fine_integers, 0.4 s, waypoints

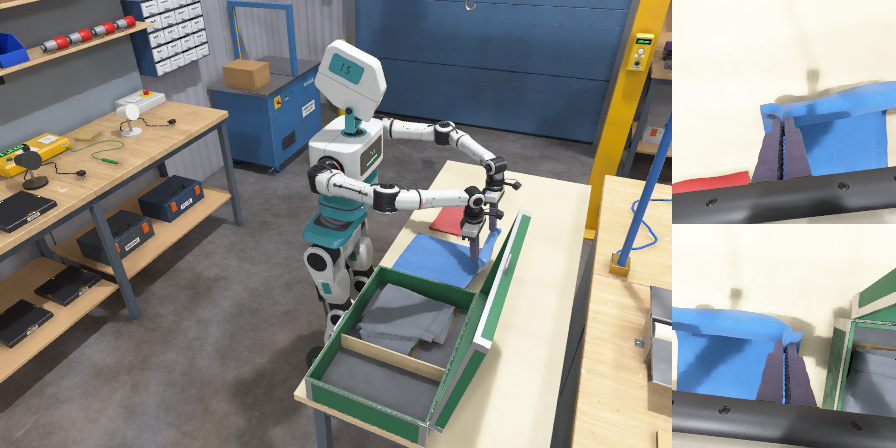R 618 -141 170, 11 7 -99, -4 -100 -7, 4. L 634 76 169, 11 -7 -99, -5 -100 6, 4. Base. Camera 859 -1616 1319, -40 72 -57, 89 46 -4
61752,-14065,17040,-30678,705,-1738,393,63373,7571,16859,30703,-691,1662,377,0,0,0

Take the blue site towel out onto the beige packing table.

50130,-14350,7818,-30642,679,2060,323,52310,7272,7747,30748,-788,-2191,300,6,-3,1
